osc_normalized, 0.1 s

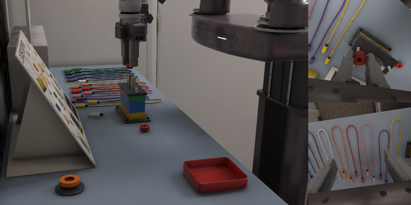R 234 -413 1059, 0 0 -100, 0 100 0, 94. L 328 -196 1009, 0 0 -100, -35 94 0, 27. Base. Camera 671 1015 1264, -32 -90 -29, -94 33 1

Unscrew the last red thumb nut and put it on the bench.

[0.000, 0.000, 0.000, 0.000, 0.000, 0.000, -1.00, -0.047, -0.010, -0.018, 0.000, 0.001, -0.222, 0.51, 0.000, 0.000, 0.000]
